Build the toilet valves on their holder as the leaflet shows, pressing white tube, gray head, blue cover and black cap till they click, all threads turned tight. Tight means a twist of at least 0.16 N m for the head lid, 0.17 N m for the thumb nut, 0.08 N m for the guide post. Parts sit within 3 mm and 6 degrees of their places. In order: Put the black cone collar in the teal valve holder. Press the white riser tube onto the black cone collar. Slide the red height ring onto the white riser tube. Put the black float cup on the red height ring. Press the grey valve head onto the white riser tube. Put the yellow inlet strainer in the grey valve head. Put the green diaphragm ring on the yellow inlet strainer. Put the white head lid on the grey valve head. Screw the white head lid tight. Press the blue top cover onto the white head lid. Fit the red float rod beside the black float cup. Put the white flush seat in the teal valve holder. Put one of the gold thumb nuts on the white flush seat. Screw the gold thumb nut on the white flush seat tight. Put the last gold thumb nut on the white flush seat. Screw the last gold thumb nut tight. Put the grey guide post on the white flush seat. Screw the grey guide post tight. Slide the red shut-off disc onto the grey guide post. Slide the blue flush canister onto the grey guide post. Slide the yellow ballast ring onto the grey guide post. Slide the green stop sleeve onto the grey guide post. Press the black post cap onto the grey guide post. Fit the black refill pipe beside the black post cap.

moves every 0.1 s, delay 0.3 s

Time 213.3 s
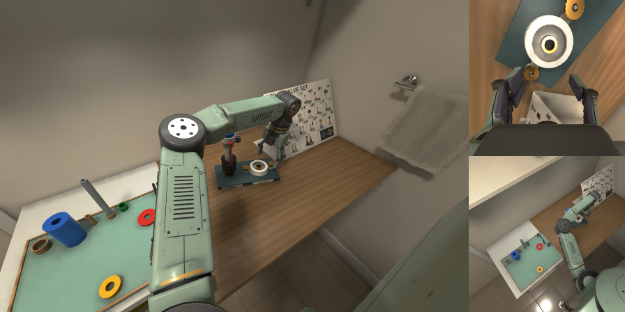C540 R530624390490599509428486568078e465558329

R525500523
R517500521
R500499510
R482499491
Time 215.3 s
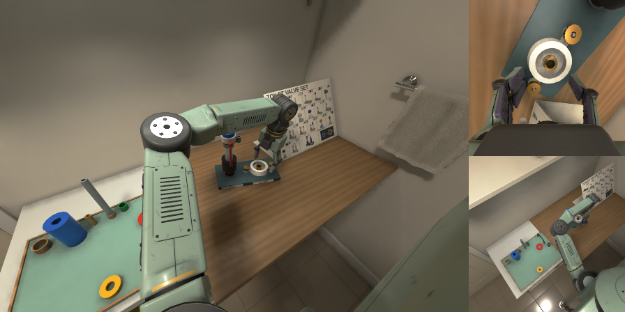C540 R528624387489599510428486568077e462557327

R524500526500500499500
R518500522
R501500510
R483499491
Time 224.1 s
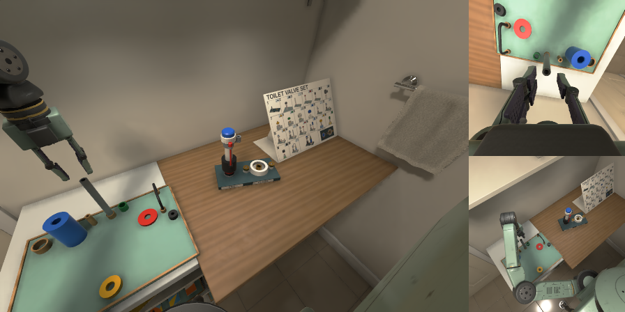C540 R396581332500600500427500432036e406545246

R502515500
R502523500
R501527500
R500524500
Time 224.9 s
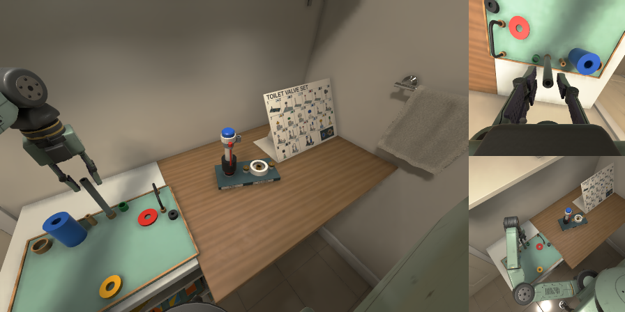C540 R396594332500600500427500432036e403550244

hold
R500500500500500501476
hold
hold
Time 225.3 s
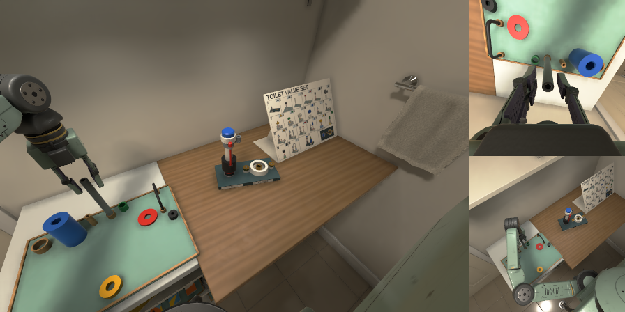C540 R397595332500600500427500432036e403551244

hold
hold
hold
hold
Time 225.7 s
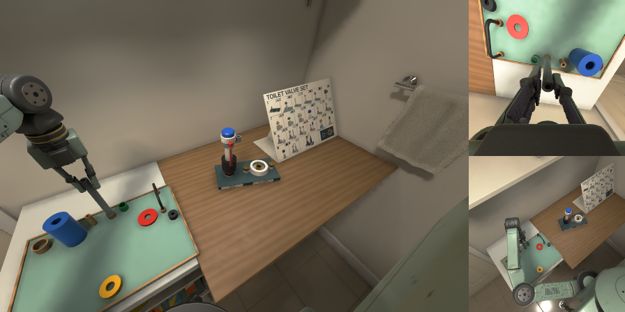C540 R397595332499600500427499432016e403551244

hold
R500494500
R500485500
R502474501
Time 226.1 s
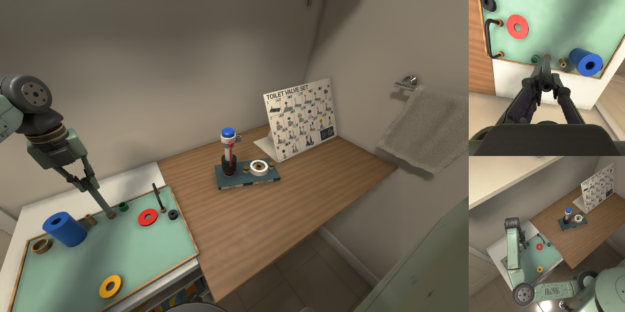C540 R397595332499600500427499432016e403551244

R505465502500499500500
R516463506500497500500
R532470511500495500500
R545478514500493500500
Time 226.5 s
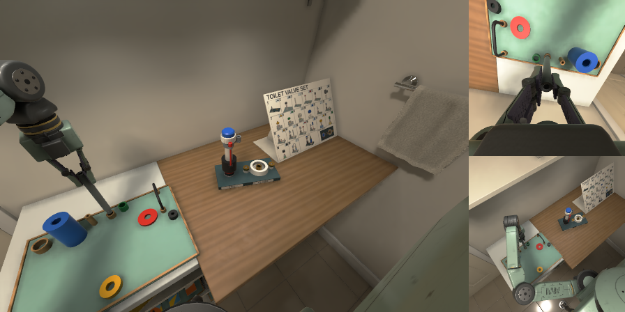C540 R397585332499600500427500431016e405546245

R553486514500491500500
R554492512500490499500e504495517
R556494511500489499500e502501520
R557496509500487499500e501504523
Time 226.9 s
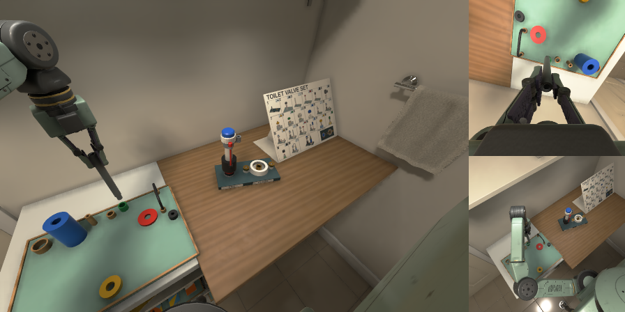C540 R414575337499600500434499425016e409538250

R557497508500486500500e503501524
R557498508500486499500e507496524
R556500508500486499500e507499527
R557501508500485499500e509499530
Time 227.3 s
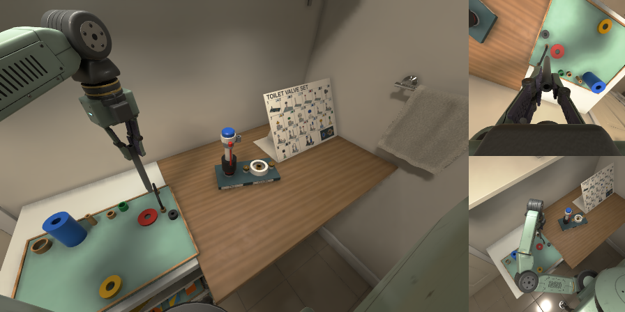C540 R438573341499600500449500414016e411538260

R557503509500484500500e510502535
R556504511500484500500e512505539
R556504513501484499500e516505541
R554504515501485499500e520504541
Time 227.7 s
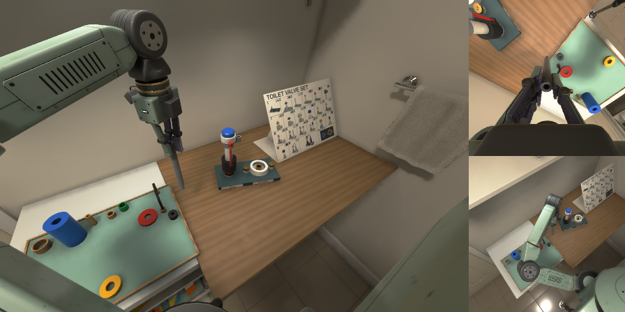C540 R461574345499600500468500405016e415537272

R554504518500485499500e525503543
R552504522500485499500e530497540
R551504526500485499500e535492536
R549503530501487500500e538494535
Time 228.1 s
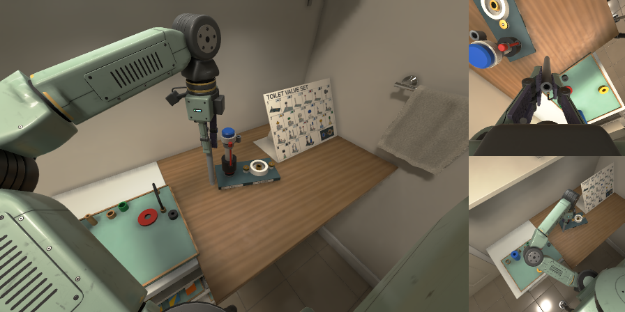C540 R485575351499600500490500401016e423539290

R546503534501488500500e540506540
R542505538501489500500e541511539
R539506542501490499500e544509535
R534507542501492500500e543506527
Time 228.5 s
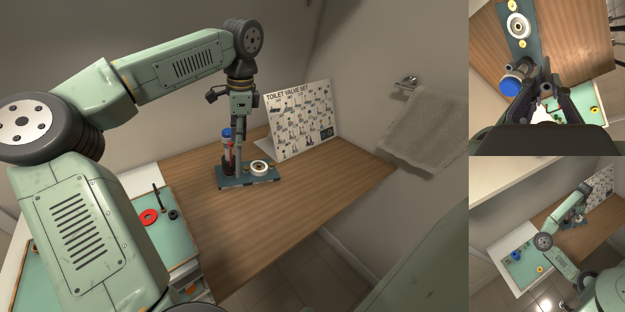C540 R505577363499600500509500400016e439538306

R527510539501494500500e538509523
R518514530501496500500
R508517518
R501513507
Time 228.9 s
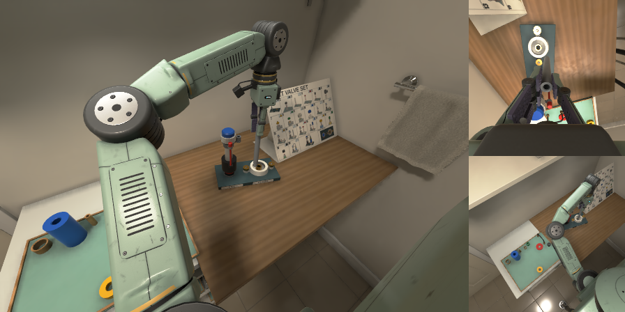C540 R520580379499600499521499402016e457542319

R498507501
hold
hold
hold
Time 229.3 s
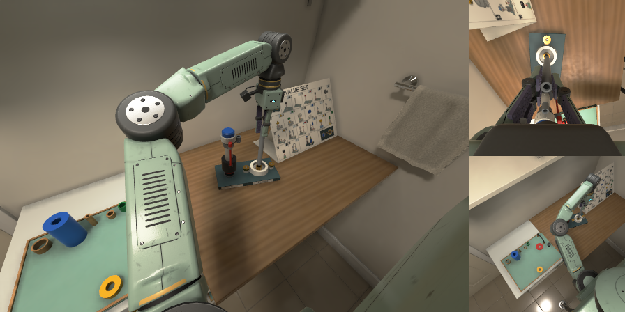C540 R522585384499600500523500403016e460544322

R501502501
R502504502501500499500
R501507502
R500508500
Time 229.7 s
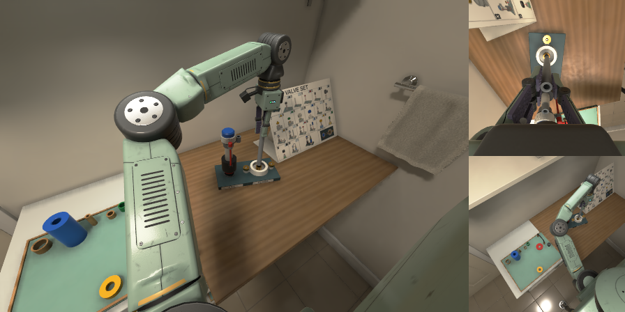C540 R522585384500600500523500403016e460545322

R500506500
hold
hold
hold
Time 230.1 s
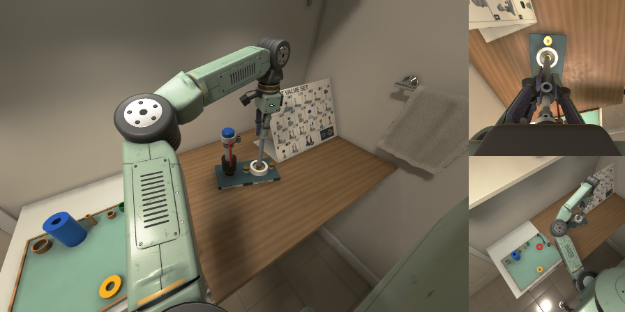C540 R522588384500600501523501403016e459546322

R500503500
R500506500
R500507500
R500506501
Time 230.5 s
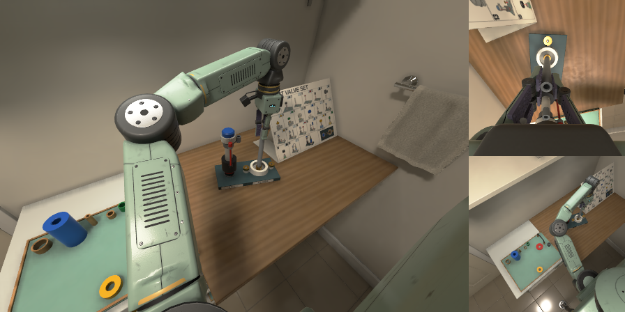C540 R522589384500600501523500403016e459546322

hold
R500501501500502500500
R500501501500511500500
R500501501500523500500
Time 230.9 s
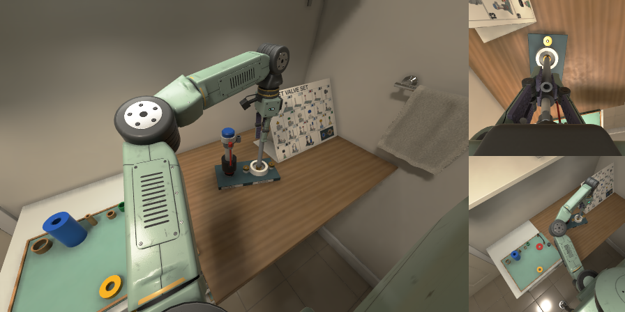C540 R522591384500600501523500403016e458547322

R500501501500539500500
R500501501500551500500
R500501501501557500500
R500501501501558500500
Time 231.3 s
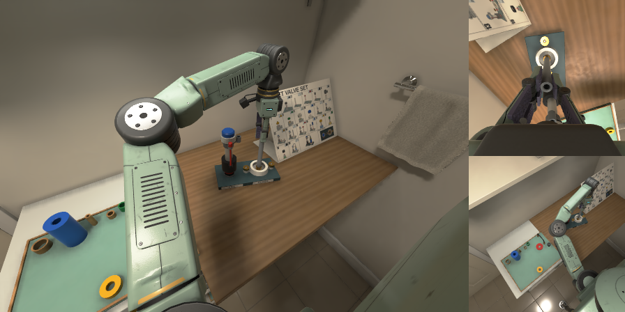C540 R522591384500600500492500400016e458548323

R500501501501557501500
R500501501501558501500
R500501501500558500500
R500501501500559500500
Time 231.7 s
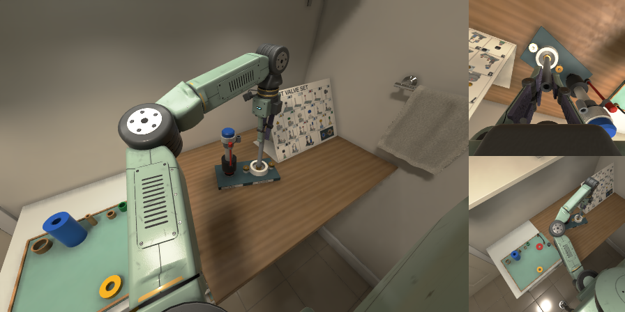C540 R522591384500600500422500437016e458552324

R499501501500558500500
R499501501501556500500
R499501501501558501500
R500501501501558501500e501498500
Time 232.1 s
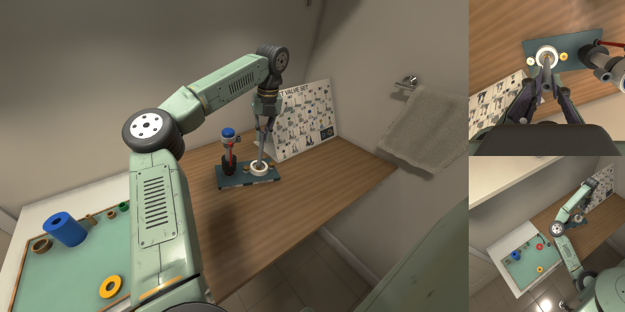C540 R522591384501600500401500514016e458555325

R500501501500557501500
R499501501501557501500
R499501501501557501500
R499501501501557501500e500496499
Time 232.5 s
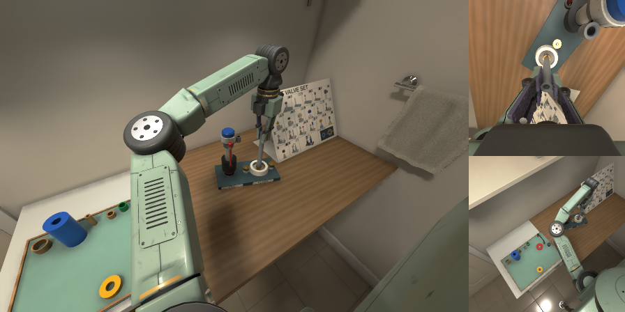C540 R522591385501600500443500582016e458555326

R500500501500558501500
R500500501501557501500
R500500501501556500500
R499500501500557500500e500501501
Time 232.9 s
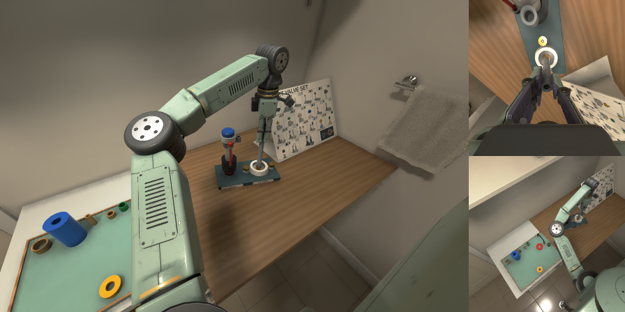C540 R522591385500600500522499598016e458555326

R500500501500557501500e501493498
R500500501501556501500
R500500501501557500500
R500500501500556500500
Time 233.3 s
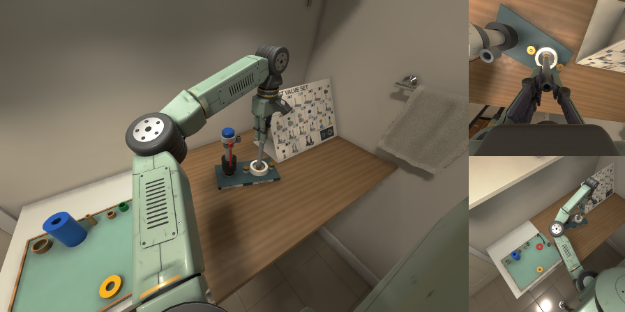C540 R522591384501600500586499552016e458556326

R500500501501556500500
R500500501501553500500
R500500501501535500500
hold
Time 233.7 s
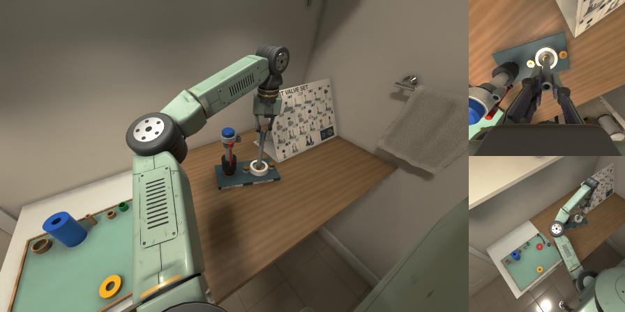C540 R522591384501600500596500473016e458557326

hold
hold
R500500502500488501511
R500500502500475500500
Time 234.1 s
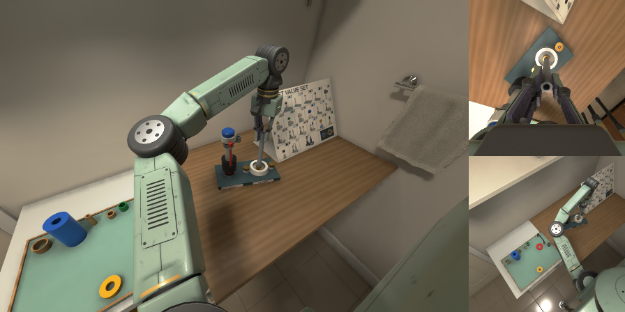C540 R522591384501600500583500445016e458558327

R500500501500460500500
R500500500501449500500
R500499500500443500500
R499499500500441500500
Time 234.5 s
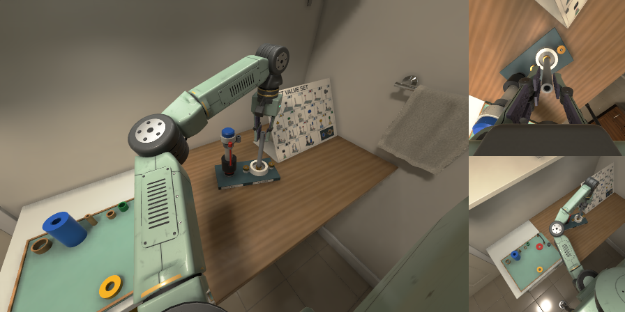C540 R522591385500600500597500474027e459557326

R499500500500442500500
R500500500500442499500
R500500500500442499500
R499500500500442500500
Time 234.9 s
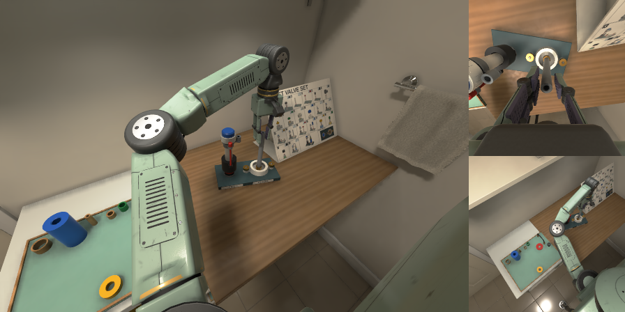C540 R522591385500600500585500553027e459554325

R500500500500443500500
R500500500500443500500
R500500499500442499500
R499500500500442499500
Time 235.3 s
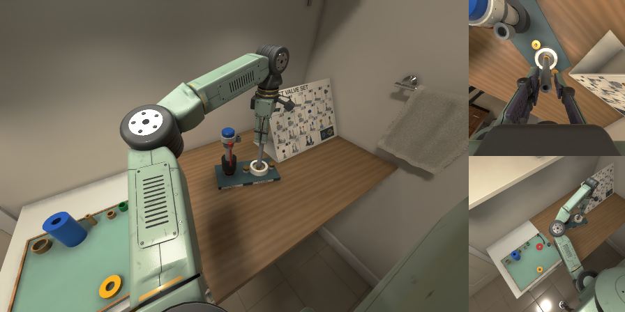C540 R522591385500600501519500598027e458551324

R500500499500442500500
R500500500500442500500
R501499500500443500500
R500500500500441499500e500498499
